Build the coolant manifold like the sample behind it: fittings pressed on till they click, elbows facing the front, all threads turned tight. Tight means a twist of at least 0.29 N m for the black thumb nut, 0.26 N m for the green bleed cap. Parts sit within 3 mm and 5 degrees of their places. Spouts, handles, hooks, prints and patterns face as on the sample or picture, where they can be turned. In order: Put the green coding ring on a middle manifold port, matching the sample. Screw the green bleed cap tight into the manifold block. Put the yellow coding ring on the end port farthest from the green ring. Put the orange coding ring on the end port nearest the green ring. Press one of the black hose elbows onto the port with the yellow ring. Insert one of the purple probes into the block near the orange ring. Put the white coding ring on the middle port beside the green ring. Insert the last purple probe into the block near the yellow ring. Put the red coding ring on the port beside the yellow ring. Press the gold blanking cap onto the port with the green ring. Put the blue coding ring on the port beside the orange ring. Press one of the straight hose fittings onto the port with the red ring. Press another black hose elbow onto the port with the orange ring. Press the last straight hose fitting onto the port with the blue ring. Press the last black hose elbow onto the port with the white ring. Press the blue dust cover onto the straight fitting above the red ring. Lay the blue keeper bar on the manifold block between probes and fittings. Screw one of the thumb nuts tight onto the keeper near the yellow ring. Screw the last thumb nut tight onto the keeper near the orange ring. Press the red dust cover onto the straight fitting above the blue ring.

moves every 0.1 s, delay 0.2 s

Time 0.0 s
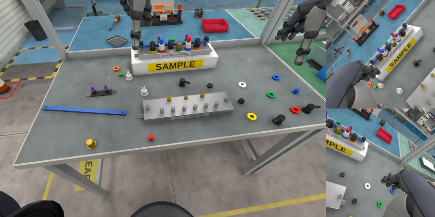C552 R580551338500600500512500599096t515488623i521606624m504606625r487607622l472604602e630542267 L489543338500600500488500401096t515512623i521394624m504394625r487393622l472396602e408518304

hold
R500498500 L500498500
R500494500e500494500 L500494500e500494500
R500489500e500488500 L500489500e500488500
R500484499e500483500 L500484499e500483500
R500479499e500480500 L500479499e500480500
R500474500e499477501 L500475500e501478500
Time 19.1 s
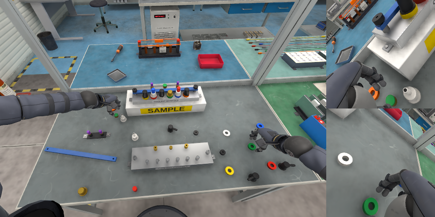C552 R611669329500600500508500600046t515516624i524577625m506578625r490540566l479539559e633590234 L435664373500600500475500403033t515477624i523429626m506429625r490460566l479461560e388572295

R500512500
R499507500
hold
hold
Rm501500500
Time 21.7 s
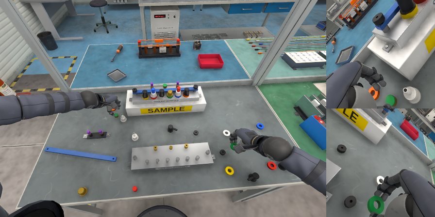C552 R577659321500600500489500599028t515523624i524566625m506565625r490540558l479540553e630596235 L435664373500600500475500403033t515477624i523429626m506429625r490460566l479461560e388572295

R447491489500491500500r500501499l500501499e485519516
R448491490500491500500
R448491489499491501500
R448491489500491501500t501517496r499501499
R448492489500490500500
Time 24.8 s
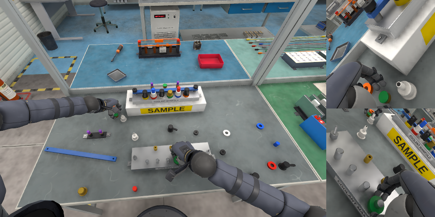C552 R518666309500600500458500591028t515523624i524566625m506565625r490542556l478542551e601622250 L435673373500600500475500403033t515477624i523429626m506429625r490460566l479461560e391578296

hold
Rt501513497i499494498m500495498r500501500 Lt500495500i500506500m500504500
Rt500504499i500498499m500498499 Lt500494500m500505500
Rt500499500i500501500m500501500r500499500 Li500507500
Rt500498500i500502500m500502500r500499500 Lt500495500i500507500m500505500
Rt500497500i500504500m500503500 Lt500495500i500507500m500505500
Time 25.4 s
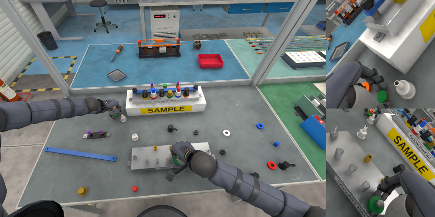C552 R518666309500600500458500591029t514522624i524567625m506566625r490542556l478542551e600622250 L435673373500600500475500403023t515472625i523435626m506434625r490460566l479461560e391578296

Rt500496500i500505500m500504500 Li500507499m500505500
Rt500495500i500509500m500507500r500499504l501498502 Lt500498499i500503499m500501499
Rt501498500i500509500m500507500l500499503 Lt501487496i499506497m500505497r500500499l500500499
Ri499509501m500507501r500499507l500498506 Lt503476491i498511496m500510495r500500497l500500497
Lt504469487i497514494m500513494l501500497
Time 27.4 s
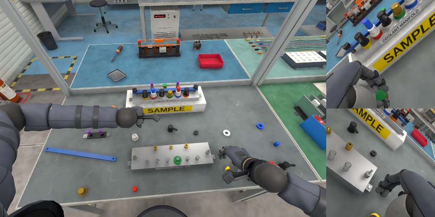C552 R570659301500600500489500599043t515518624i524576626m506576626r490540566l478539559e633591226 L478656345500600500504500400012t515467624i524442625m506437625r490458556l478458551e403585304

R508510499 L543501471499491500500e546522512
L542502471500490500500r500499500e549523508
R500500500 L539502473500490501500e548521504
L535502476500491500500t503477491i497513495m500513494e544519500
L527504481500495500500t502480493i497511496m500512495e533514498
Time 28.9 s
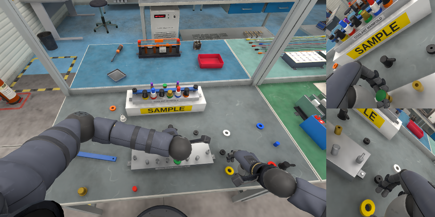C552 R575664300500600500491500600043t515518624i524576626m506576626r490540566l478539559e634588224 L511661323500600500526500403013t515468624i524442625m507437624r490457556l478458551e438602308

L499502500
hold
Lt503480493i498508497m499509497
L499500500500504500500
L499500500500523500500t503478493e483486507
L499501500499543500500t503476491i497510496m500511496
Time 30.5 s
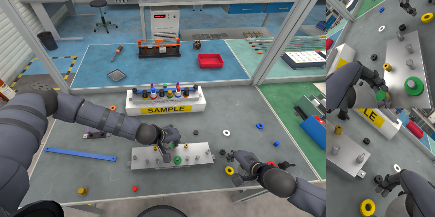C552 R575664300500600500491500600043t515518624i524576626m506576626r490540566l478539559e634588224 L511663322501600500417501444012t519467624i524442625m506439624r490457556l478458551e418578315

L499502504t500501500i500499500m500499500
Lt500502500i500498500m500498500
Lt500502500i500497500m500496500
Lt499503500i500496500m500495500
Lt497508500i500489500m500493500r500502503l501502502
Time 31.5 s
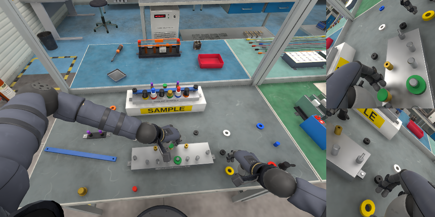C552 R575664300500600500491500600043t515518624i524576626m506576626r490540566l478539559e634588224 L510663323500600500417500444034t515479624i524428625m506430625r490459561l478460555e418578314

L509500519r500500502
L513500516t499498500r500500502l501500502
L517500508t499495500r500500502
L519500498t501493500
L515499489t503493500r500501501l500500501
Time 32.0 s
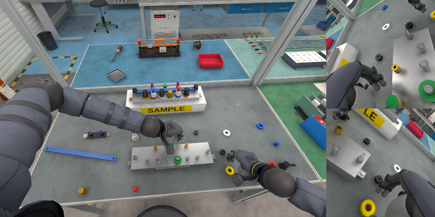C552 R575663300500600500491500600043t515518624i524576626m506576626r490540566l478539559e635588224 L515663330499600500417500444037t514482624i524429625m506429625r490459565l478460558e425575318

L508499481t506495500
L498500479
L488501482t506504501
L482502492t503508501e485499496
L480502501t500511502
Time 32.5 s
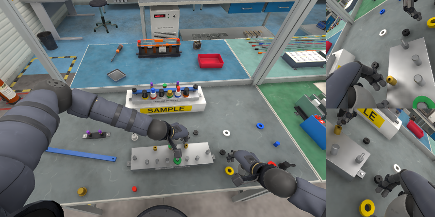C552 R575664300500600500491500600043t515518624i524576626m506576626r490540566l478539559e634588224 L518662324500600500417500444023t516468623i523429625m506429625r490460566l478460559e424578317

L484502511t496512501
L491502517t492511501
L500501519t491505500
L509501517t490499500
L516500509t493494499
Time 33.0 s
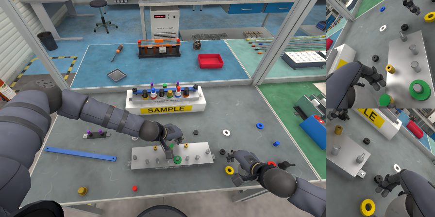C552 R575663300500600500491500600043t515518624i524576626m506576626r490540566l478539559e634588225 L512663326500600500417500444039t522483625i524429625m506429625r490460566l478460559e421577317

L519499499t496491499
L515499490t500490499
L508499482t505490500e505504500
L499500479t509494501
L490501481t511501502
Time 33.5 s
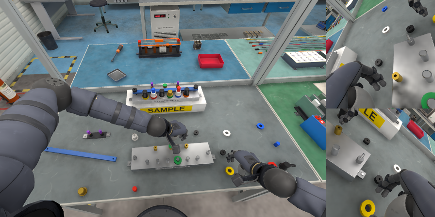C552 R575664300500600500491500600043t515518624i524576626m506576626r490540566l478539559e634588224 L519663328499600501417500444032t505476623i524429625m506429625r490460566l478460559e427577318

L483502489t510508503
L479503499t506514503
L482504508t500517503
L488504517t494519503
L496503521t492516502
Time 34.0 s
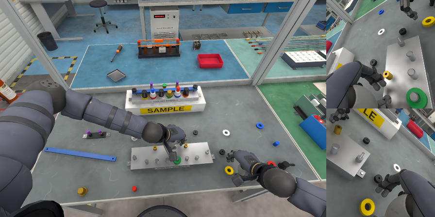C552 R575664300500600500491500600043t515518624i524576626m506576626r490540566l478539559e634588225 L514662324500600500417500444023t525467623i524429625m506429625r490460566l478460559e421577317

L505502520t490507500
L514502512t490497500
L519501501t489489499
L517500490t493483499e512505502
L510500481t501481499e504507499
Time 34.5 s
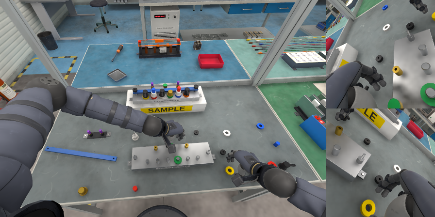C552 R575664300500600500491500600043t515518624i524576626m506576626r490540566l478539559e635588224 L516663330499600500417499444051t513495625i524429625m506429625r490460566l478460559e427576318

L501500479t509483500e496507497
L493500480t514487501
L488500485t517491501
L487501491t519497502
L490501494t520503503
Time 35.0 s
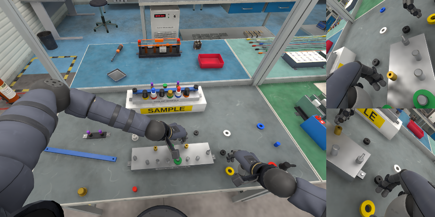C552 R575664300500600500491500600043t515518624i524576626m506576626r490540566l478539559e635588223 L516663325499600501417500444025t498469621i524429625m506429625r490460566l478460559e424577316

Lt520509503
Lt521513503
Lt522517503
Lt521519503
L504498495t521518502
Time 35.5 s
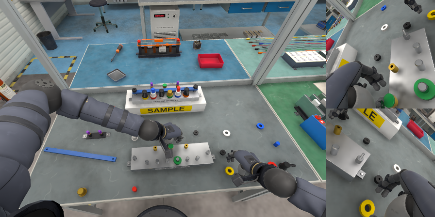C552 R575664300500600500491500600043t515518624i524576626m506576626r490540566l478539559e634588223 L512663326499600501417500444018t510463621i524429625m506429625r490460566l478460559e421576315

L509496511t518509500
L509491518t510501500
L505483511t502494500e503483505
L499482496t496485500e495488501
L491488478t494481500e486497496
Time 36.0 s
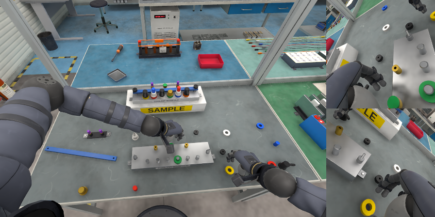C552 R575663300500600500491500600043t515518624i524576626m506576626r490540566l478539559e634588224 L513661330499600500417499444052t533496624i524429625m506429625r490460566l478460559e423573318

L488498474t487491500
L494500487t488496500
Lt489499500
L501500501
hold
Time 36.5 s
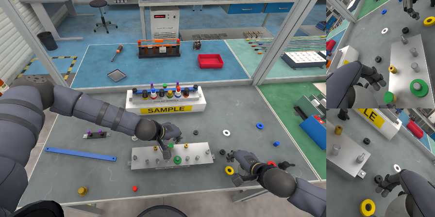C552 R575664300500600500491500600043t515518624i524576626m506576626r490540566l478539559e635588225 L511657323500600501417500444033t519477625i524429625m506429625r490460566l478460559e419573317

L500507499
L499518499
L499518499
L500509500
L502502507
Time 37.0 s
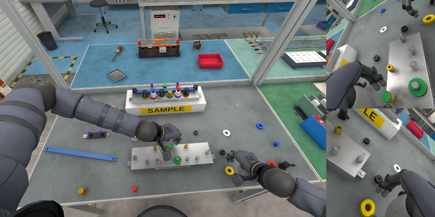C552 R575664300500600500491500600043t515518624i524576626m506576626r490540566l478539559e634588224 L510662323500600500417500444033t515477624i524429625m506429625r490460566l478460559e419577315

L505500517
L509499519
L512499516
L517499508t500495499e517497506
L520499499t501493499e518501505
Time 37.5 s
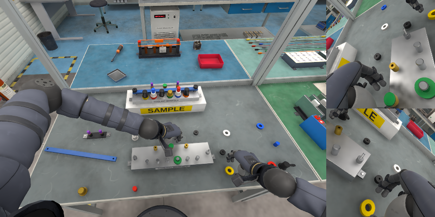C552 R575664300500600500491500600043t515518624i524576626m506576626r490540566l478539559e634588224 L513663329499600500417500444038t515482625i524429625m506429625r490460566l478460559e423576317

L516499489t503493499e512504502
L508500480t505495500
L497501479
L487501484t503503501
L482501492t501505501
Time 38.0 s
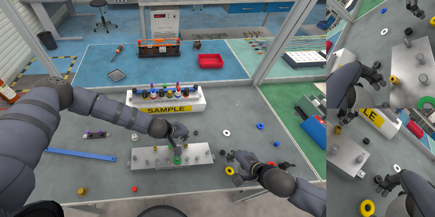C552 R575664300500600500491500600043t515518624i524576626m506576626r490540566l478539559e634588224 L519663326500600500417500444027t515471623i524429625m506429625r490460566l478460559e427577318

L480502500t498509502
L483502510t495511502
L488502518t491516502
L494502521t488519503
L500502522t482519502
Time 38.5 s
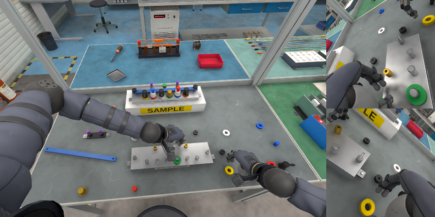C552 R575664300500600500491500600043t515518624i524576626m506576626r490540566l478539559e634588224 L514663324501600500417500444021t527466622i524429625m506429625r490460566l478460559e421577316

L505503517t476516501
L509503510t473510500e514499504
L507503500t471504499e510502502
L501503492t473497499e502505499
L492502489t477493498e493504497
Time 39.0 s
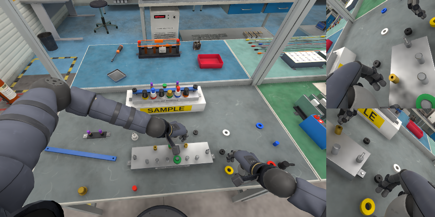C552 R575664300500600500491500600043t515518624i524576626m506576626r490540566l478539559e634588225 L520663328500600499418500443045t526490625i524429625m506429625r490460566l478460559e428577319

L484502491t480492497
L480503495t481494497
L478503502i502505500
L480502508i501502500
Lt481512500
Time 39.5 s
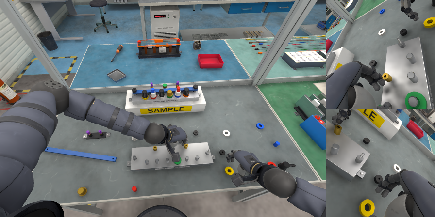C552 R575664300500600500491500600043t515518624i524576626m506576626r490540566l478539559e634588224 L517663322500600500418500443028t515472623i523428625m506429625r490460566l478460559e424578317

Lt480517500
Lt479519500
L487502510t478522500
L494500508t477523499
L506498504t477525499
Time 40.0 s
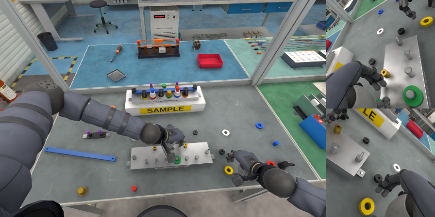C552 R575664300499600500491500600043t515518624i524576626m506576626r490540566l478539559e633588225 L514663322501600499417500444021t518466623i524430625m506429625r490460566l478460559e421578317

L508492503t477524498
L502484503t481520497e504487505
L488483504t485516497e491481503
L473491504t493505498
L476498501t514489503
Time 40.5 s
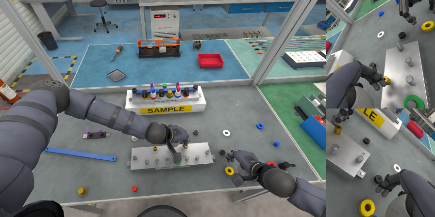C552 R575664300500600500491500600043t515518624i524576626m506576626r490540566l478539559e634588224 L518658322500600500418500443046t499490623i524430625m506429625r490460566l478460559e424574317

R500500500 L489500501t518485503
L499500500t515486502
hold
R501500499
hold
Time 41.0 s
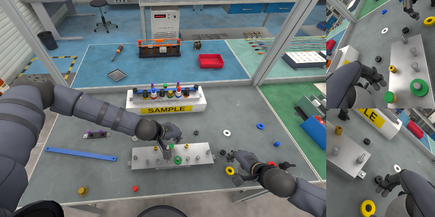C552 R575664300500600500491500600043t515518624i524576626m506576626r490540566l478539559e635588224 L511657323500600500417500444036t512481625i524430625m506429625r490460566l478460559e419573316

R498499500 L498502500
L499513500
L500520500
L500514500
L500504502
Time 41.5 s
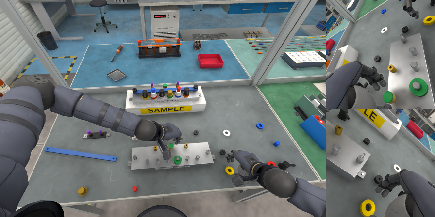C552 R575663300500600500491500600043t515518624i524576626m506576626r490540566l478539559e634588224 L511661323500600500417500444033t515477625i524430625m506429625r490460566l478460559e419576316

R500500500 L502500511
L506499519
L511500518
L516500514e518495507
L520499504t500495499
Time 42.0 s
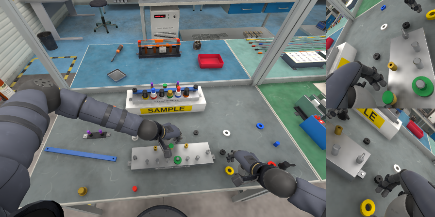C552 R575663300500600500491500600043t515518624i524576626m506576626r490540566l478539559e635588224 L512663329500600500417500444036t515480625i524430625m506429625r490460566l478460559e423575317

L520499493t501493499
L513499483t504493499
L503500478
L491501481t504500500
L483501488t502503501
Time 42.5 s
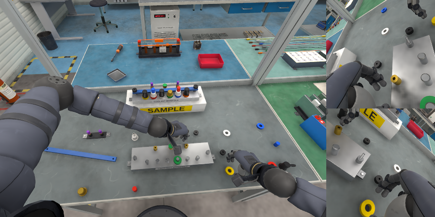C552 R575664300500600500491500600043t515518624i524576626m506576626r490540566l478539559e634588224 L520663327500600500417500444029t514473624i524430625m506429625r490460566l478460559e428577318

L480502495t500507501
L480502504t497511502i500501500e485494497
L486501506t494512502
Lt490516503
Lt488518503
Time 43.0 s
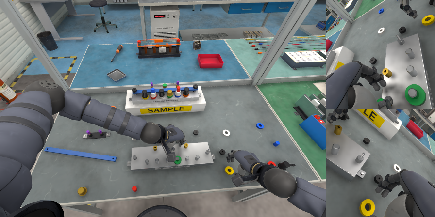C552 R575664300500600500491500600043t515518624i524576626m506576626r490540566l478539559e634588224 L513663323500600500417500444022t525466622i524430625m506429625r490460566l478460559e421577316

R497499501 Lt486519502
L494501503t484520502
L503499499t482522501
L510496496t480522500
L506489497t481519499
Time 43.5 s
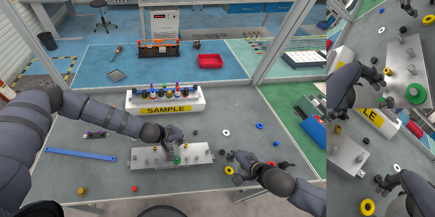C552 R575664300500600500491500600043t515518624i524576626m506576626r490540566l478539559e633588224 L514663323500600500417500444027t523471624i524430626m506429625r490460566l478460559e422577317

L497483500t486515499
L484487503t492506499e486485500
R500500499 L477495504t508491501e480487497
L484499502t512487501e486493497
R501500500 Lt511487501e496498499
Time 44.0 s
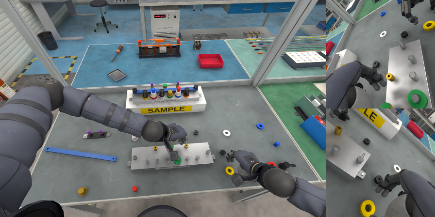C552 R575664300500600500491500600043t515518624i524576626m506576626r490540566l478539559e634588224 L513657323500600500417500444047t502492623i524430626m506429625r490460566l478460559e420572317

hold
hold
R499500500 L500512500i500501500
L499522501500497500500t500499500m500501500
L499516500500482500500
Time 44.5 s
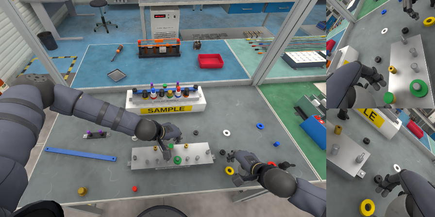C552 R575664300500600500491500600043t515518624i524576626m506576626r490540566l478539559e634588224 L511658323500600500417500444033t515477625i524430626m506429625r490460566l478460559e419574316

L500505500500467500500e505533490
L500500499500460500500e513531492
L501499500501461500500
L501499500501475500500
hold
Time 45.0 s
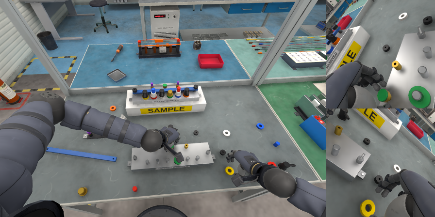C552 R575664300500600500491500600043t515518624i524576626m506576626r490540566l478539559e634588224 L510663323500600499453499412031t515477625i524431626m506430625r490460566l478460559e424590312

hold
L499500500500500500500
Lt500495500i500505500m500504500
Lt500494500m500505500
Lt500494500i500506500m500505500
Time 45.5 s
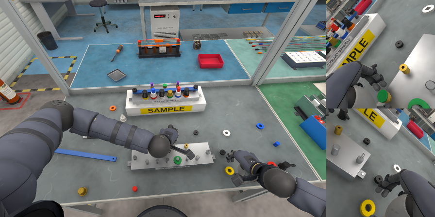C552 R575664300500600500491500600043t515518624i524576626m506576626r490540566l478539559e634588224 L510663323500600500467500406031t515477625i524431626m506430625r490460566l478460559e425592311

Lt500494500i500506500m500505500
Lt500500499i500506500m500505500
L500500500i500506500m500505500
Li500501499m500505500
Lm500505500
